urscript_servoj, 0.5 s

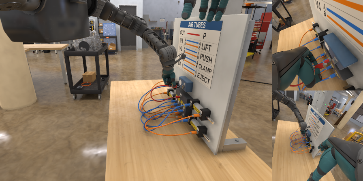R joints 107 62 -94 95 -53 75 148, 511 -244 591, -17 7 -98, 39 92 0, 96, tips 15 -12 123, 21 106 124, 4 106 125, -13 107 122. L joints 57 56 -87 105 -131 86 -6, 478 308 212, 34 -22 -91, 34 -88 34, 0, tips 18 -36 106, 18 -58 107, 6 -44 63, -10 -43 56. Torso joints 648. Base. Camera 478 -629 575, -22 90 -38, 97 24 0
servoj([1.8669, 1.0865, -1.6376, 1.6528, -0.9241, 1.3008, 2.5850]) # right
rq_move(0) # right
set_thumb([0.015, -0.012, 0.123]) # right
set_index([0.021, 0.106, 0.124]) # right
set_middle([0.004, 0.106, 0.125]) # right
set_ring([-0.013, 0.107, 0.122]) # right
servoj([0.9878, 0.9753, -1.5265, 1.8362, -2.2868, 1.4938, -0.1056]) # left
rq_move(254) # left
set_thumb([0.018, -0.036, 0.106]) # left
set_index([0.018, -0.058, 0.107]) # left
set_middle([0.006, -0.044, 0.063]) # left
set_ring([-0.010, -0.043, 0.056]) # left
set_torso([0.648])
set_base([0.000, 0.000, 0.0000])

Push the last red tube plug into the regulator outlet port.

servoj([0.9806, 0.9413, -1.5264, 1.7942, -2.3601, 1.4851, -0.0188]) # left
rq_move(255) # left
set_thumb([0.021, -0.056, 0.093]) # left
set_index([0.023, -0.038, 0.094]) # left
set_ring([-0.010, -0.042, 0.057]) # left
